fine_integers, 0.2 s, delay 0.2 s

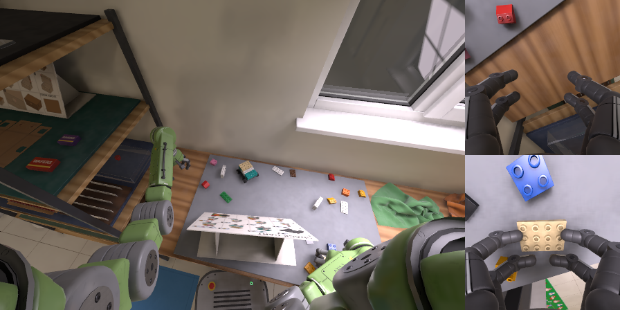R 165 -398 18, -4 3 -100, -63 -78 0, 47, tips 18 -32 131, 18 31 131, -18 17 126, -18 -17 127. L 600 245 133, 3 3 -100, -67 74 0, 70, tips 19 43 145, 18 -43 145, -18 -42 145, -18 42 145. Base. Camera 108 -3 875, 61 -3 -79, -5 -100 0
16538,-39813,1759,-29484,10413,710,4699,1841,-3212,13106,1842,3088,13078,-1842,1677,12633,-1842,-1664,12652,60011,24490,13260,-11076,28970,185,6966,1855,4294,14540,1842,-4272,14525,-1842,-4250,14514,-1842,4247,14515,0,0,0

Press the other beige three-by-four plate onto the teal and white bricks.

16517,-39892,2744,-29459,10456,760,3229,1844,-2325,12765,1842,1798,12611,-1842,1678,12600,-1842,-1623,12630,60027,24448,13269,-11076,28971,176,7012,1875,4337,14508,1842,-4281,14517,-1842,-4192,14493,-1842,4230,14538,-21,-6,-2
